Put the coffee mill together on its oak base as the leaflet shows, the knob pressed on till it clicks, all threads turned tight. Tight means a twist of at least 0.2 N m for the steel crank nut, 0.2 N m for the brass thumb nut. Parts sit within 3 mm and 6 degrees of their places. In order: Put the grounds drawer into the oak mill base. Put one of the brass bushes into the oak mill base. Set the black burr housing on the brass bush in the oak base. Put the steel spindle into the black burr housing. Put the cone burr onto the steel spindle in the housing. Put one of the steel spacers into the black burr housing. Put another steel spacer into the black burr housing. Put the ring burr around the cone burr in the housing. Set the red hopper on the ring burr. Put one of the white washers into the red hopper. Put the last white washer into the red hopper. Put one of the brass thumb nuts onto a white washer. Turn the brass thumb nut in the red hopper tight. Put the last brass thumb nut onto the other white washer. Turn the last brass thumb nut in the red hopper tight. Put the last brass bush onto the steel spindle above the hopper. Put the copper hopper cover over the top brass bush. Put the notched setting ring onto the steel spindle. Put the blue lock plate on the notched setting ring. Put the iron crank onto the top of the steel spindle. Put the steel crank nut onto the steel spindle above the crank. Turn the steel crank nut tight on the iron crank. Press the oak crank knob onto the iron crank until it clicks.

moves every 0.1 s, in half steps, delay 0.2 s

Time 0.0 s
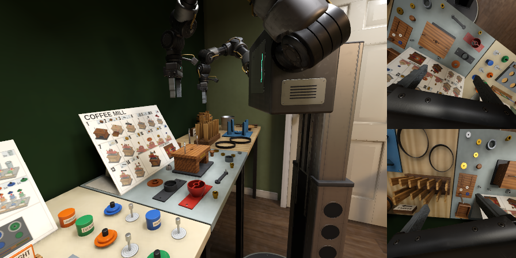C511 R519514552500600500486500401110e575423567 L481501441500600500486500401110e511400388

hold
L497508471500480500500
L490520432500450500500
L486528400500428500500e449512409
L484530389500422500500e437528391
L484532389500422500500e444532392
L483532392500422500500e451538392
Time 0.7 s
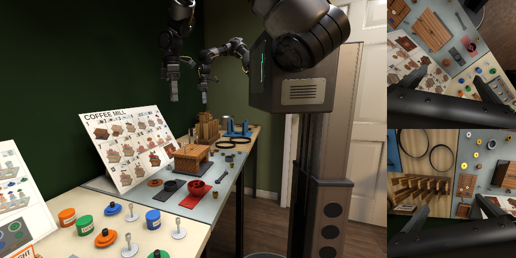C511 R520514553500600500486500401110e575423567 L479505427500600500524500403110e506401378

L486530397500422500500e463536397
L486530397500422500500e468544394
L486530392498420501500e478544395
L486530392500422500500e485550395
L484530393500422500500e492550398
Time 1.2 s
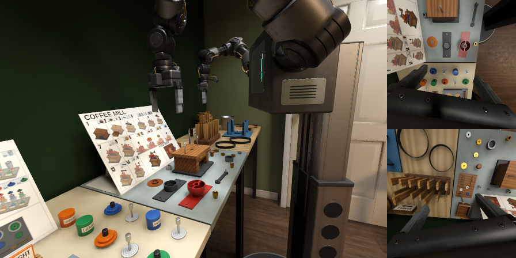C511 R519514553500600500486500401110e575423567 L475513399500600501582501442110e494411349

L484532393499422498500e497558395
L485530395499422498500e504558400
L485530395498422501500
L488526408498442501500
L491522429498474501500
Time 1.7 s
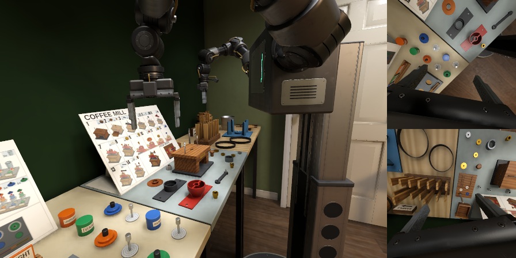C511 R519514552500600500486500401110e575423567 L471521371500600501600500510110e492425321

L495512456500494500500e512522465
L497504483e504514484
L499500498
hold
hold
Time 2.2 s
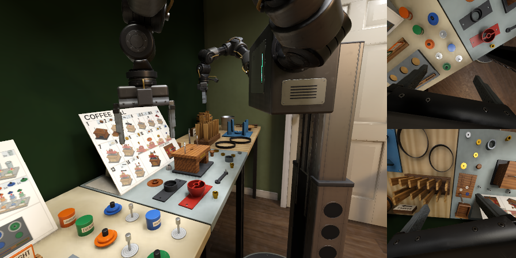C511 R519514552500600500486500401110e575423567 L469525357500600501596500529110e496432307

B500500501
B500500507
B500500518
B500500531
R498498496 L500500496 B500500543
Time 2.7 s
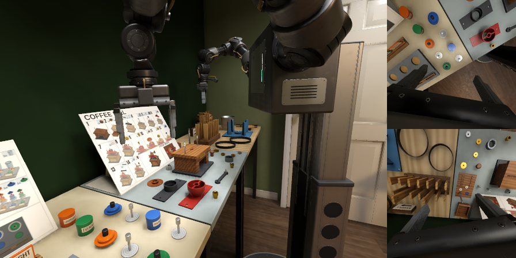C511 R518514551500600500488500401110e574423567 L470525356500600500595500530110e496432307

R497498495 B500500552
B500500560
B500500567
R499500498 L502500499 B500500572
B500500575
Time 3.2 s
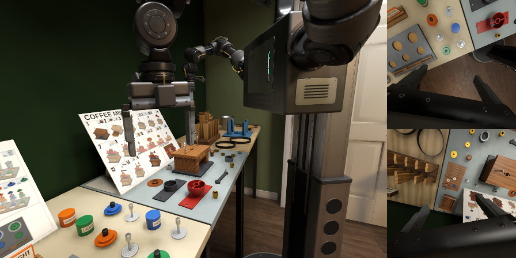C511 R494514534500600500507500400110e549423562 L484525333500600500588500547110e517432292

B500500577
L502500498500498500500 B500500576
B500500572
B500500567
B500500559
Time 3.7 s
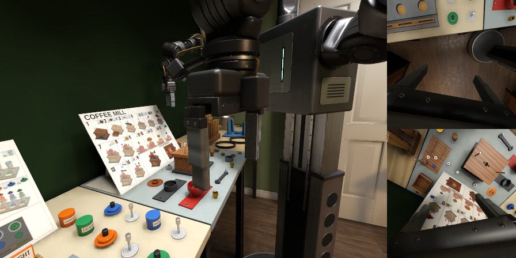C511 R465514501500600500535500406110e510422543 L513525306500600500570500571110e556432275

R502500504 L500498504 B500500551
B500500541
L498500504 B500500531
R500500502 B500500519
B499500507
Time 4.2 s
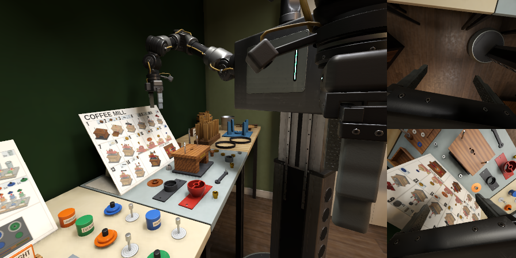C511 R451514474500600500553500415110e486423523 L537525292500600500555500584110e588432271

R499500504 L498498502498502500500 B491500500
B477500499
R507498507 B462500499
B451500500
B444500500
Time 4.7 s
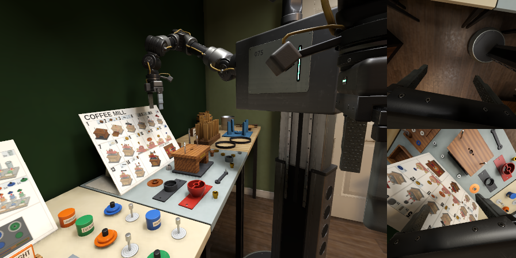C511 R454515474501600500554500416110e486423522 L543526294501600500554500584110e596432273

B443500500
B446500500
B454500501
B465500501
B479500500
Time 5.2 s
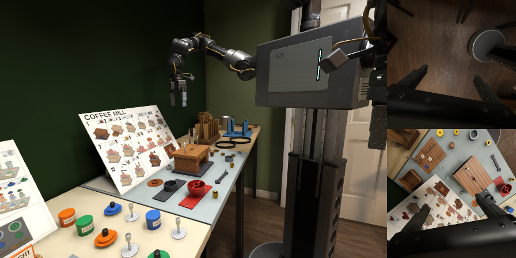C511 R481514491500600500554500416110e511423538 L570525311500600499554501584110e620432289

B493500496
B500500484
B501500467
R496502501 L494502501 B500500455
L501496510500500500500 B500500456
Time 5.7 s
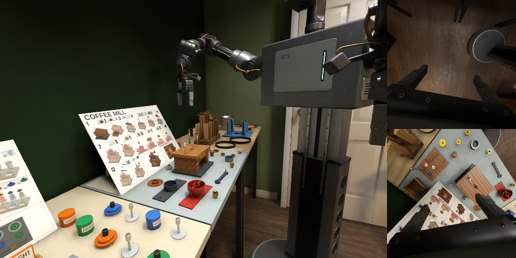C511 R489514499500600500552500415110e521423545 L572525316500600500556500583110e626432295

B500500470
L504498500
L502504490
R499498488
hold
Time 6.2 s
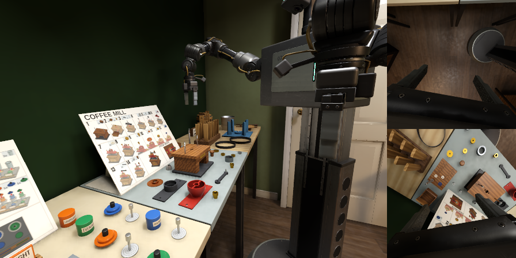C511 R496514516500600499542500409110e535423558 L558525325500600500565500576110e607432296

hold
hold
hold
hold
hold
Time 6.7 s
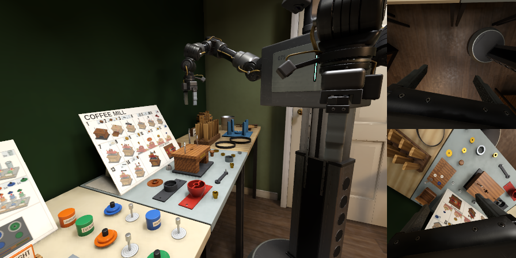C511 R495514515500600500542500409110e534423557 L559525324500600500565500576110e608432296

hold
R502500502
R504502504498498500500
R508504504496498498500
R512504505494496496500e511508515
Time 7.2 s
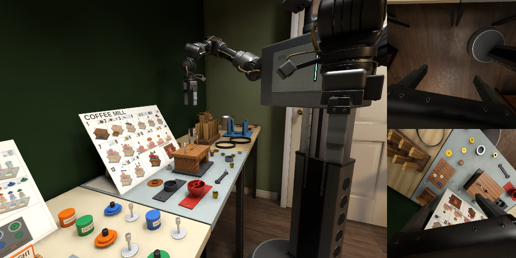C511 R496514514500600500543500410110e534423558 L559525323500600500565500576110e608432296

R516506505492494496500e517510521
R520508503488494495500e519516525
R524512503486492495500e521522529
R526514501484490495500e523526531
R528516497482486495500e522532533
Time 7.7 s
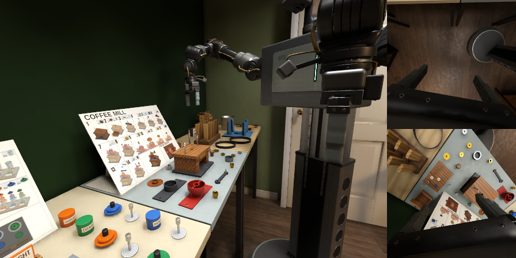C511 R499516515504600492546492412110e537426562 L559525323500600500565500576110e608432296

R533518490478484493500e522538535
R535520484476482493500e522544535
R535520478474478495500e520550535
R536522470470476497500
R534524460468472498500
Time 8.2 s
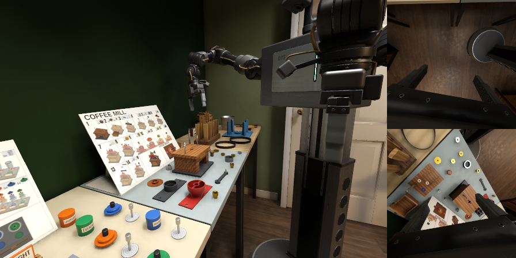C511 R508520513511596475557473423110e543435571 L559525324500600500565500576110e608432296

R530524451466470500500e505574526
R527524441464466504500e497584520
R521524429464462508500e483594511
R518522421463460512500e474592499
R514518411461456516500
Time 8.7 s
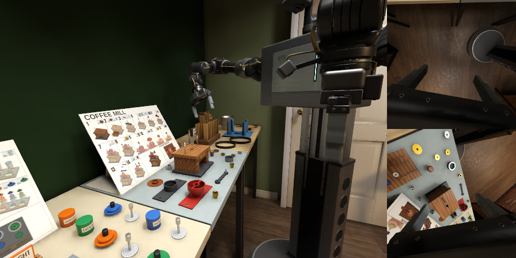C511 R516527500520585451576455453110e546453578 L559525324500600500565500576110e608432296

R513514403463454520500e453590476
R513508395463450524500e442580463
R513502391465446526500e431568447
R518494385464442530500e423560434
R524488385466440532500e422546424
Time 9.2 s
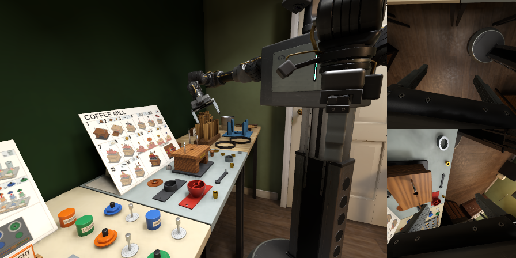C511 R519531476531570436592462503110e535476574 L559525324500600500565500576110e608432296

R529486391470440535500e418528414
R531482399472440537500e418504408
R535482408474438539500e421486402
R536482416478436541500e425474394
R536484428482436543500e431454393
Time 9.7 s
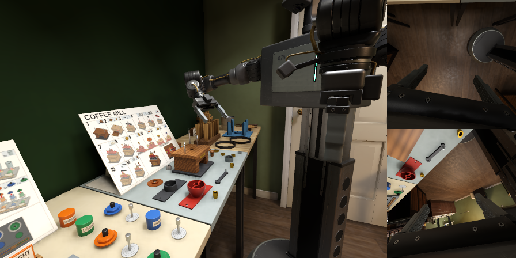C511 R526527447546565439580499559110e514486553 L559525324500600500565500576110e608432296

R533488440486438543500e443440395
R529490449488438543500e451430395
R524492459492440542500e465418396
R516496469494444542500e477414405
R509498478498446542500e486408411
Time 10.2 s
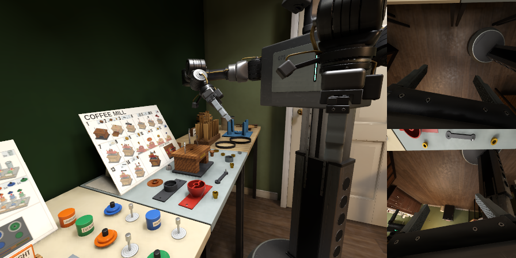C511 R534524430549576458529532590110e497474525 L559525324500600500565500576110e608432296

R501500486500448540500e498406414
R492500494504452538500e506408424
R486496497506456536500e513412429
R482496501506458534500e521414435
R478496505508464532500e527418443
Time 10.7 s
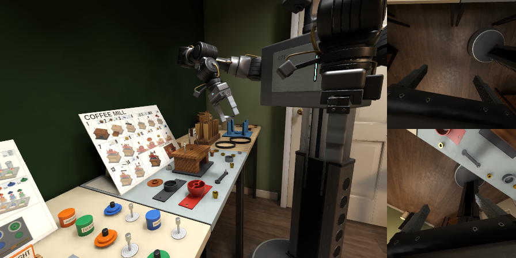C511 R535524426534592478473532591110e494450502 L559525324500600500565500576110e608432296

R474494507509468530500e528428449
R474492509509472526500e530436457
R474490509509474522500e530442461
R476492509509480518500e528450467
R478492507507484516500e525460473
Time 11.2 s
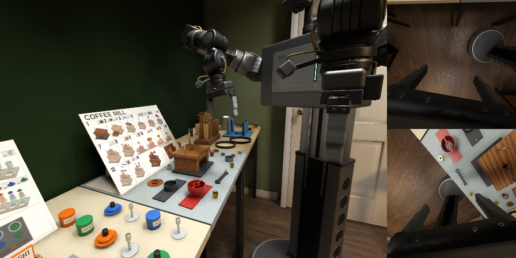C511 R528522427513599493440513579110e501430488 L559525324500600500565500576110e608432296

R482492507505488514500e523468481
R488494505504490510500e517478487
R492496504504494506500
hold
hold
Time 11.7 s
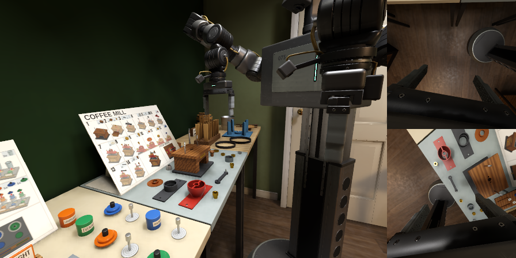C511 R524520429501600499429501571110e507420482 L559525324500600500565500576110e608432296

R500506500500498500460
R502542502500494500460
R504584504500492500460
R504606506500490500460
R504608504500488500460e472578463
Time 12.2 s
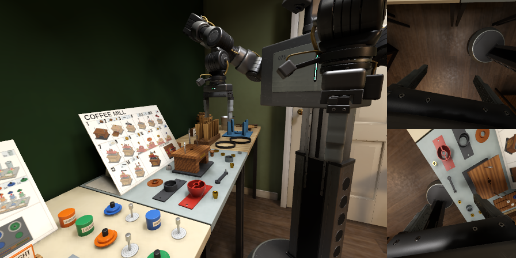C511 R524526429500600500427500569094e506422479 L559525324500600500565500576110e608432296

R504608504498488500460
R506606506498490502467
R506606506500490502500
R506608506500488500500
R504606504498488500500e484614497
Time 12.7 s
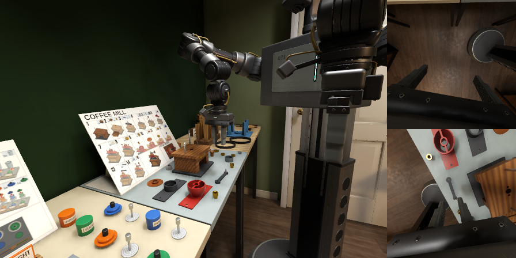C511 R525555431500600500421500561025e498444471 L559525324500600500565500576110e608432296

R504604504498490500500e488614503
R502584504500494500500e494592506
R502560504e500574508
R502532502
hold
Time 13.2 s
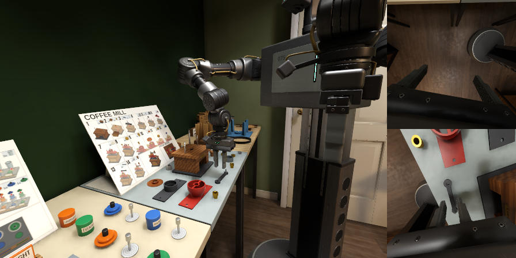C511 R525580432500600500416500554025e495471469 L558525324500600500565500576110e609432296

hold
hold
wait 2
R502508498
R502520496
R502534496
